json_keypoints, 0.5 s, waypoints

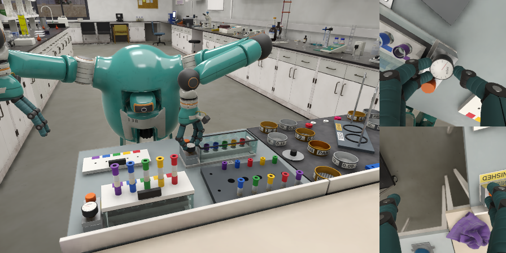R 553 -316 237, 1 0 -100, 0 100 0, 126, tips 0 -75 146, 12 74 147, -12 74 147. L 414 168 89, -3 2 -100, 61 -79 -4, 30, tips 0 24 145, 12 -24 146, -12 -23 146. Camera 1217 45 527, -90 14 -41, 15 99 1
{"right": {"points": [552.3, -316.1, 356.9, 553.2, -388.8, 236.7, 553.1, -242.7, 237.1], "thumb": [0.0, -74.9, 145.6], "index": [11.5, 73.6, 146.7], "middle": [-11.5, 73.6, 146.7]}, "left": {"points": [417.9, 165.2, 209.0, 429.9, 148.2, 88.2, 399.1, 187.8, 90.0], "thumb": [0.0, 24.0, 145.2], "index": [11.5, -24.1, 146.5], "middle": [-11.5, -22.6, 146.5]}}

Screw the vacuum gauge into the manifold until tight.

{"right": {"points": [552.3, -316.1, 357.0, 553.2, -388.8, 236.8, 553.0, -242.7, 237.2]}, "left": {"points": [411.2, 165.4, 209.0, 405.5, 152.3, 88.5, 419.3, 184.6, 89.5], "thumb": [0.0, 13.6, 142.0], "index": [11.5, -15.1, 144.5], "middle": [-11.5, -15.2, 144.3]}}
